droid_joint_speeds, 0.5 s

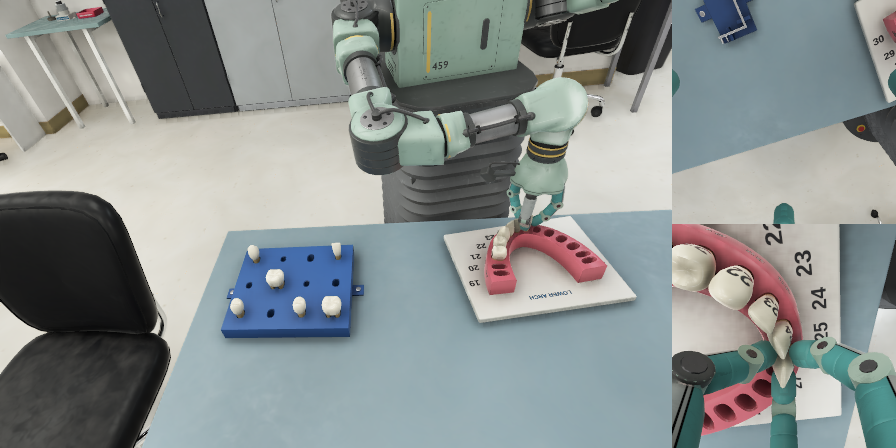R joints 78 7 -85 99 -141 119 91, 424 46 74, -1 -1 -100, -78 63 0, 10, tips 0 -13 145, 11 6 145, -11 6 146. L joints 116 39 -107 69 -112 120 -103, 575 324 290, 0 0 -100, 0 -100 0, 142, tips 0 82 147, 71 -41 147, -71 -41 147. Torso joints 299. Base. Camera 987 -313 628, -76 -1 -65, 9 99 -13

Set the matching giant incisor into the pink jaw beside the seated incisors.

[-0.04, 0.00, -0.02, -0.02, -0.02, -0.03, 0.00, 1.00, 0.000, 0.000, 0.000, 0.000, 0.000, 0.000, 0.002, 0.001, -0.002, 0.00, -0.01, 0.00, -0.02, 0.00, 0.00, -0.01, 0.00, 0.000, 0.000, 0.000, 0.000, 0.000, 0.000, 0.000, 0.000, 0.000, 0.000, 0.000, 0.000, 0.000]
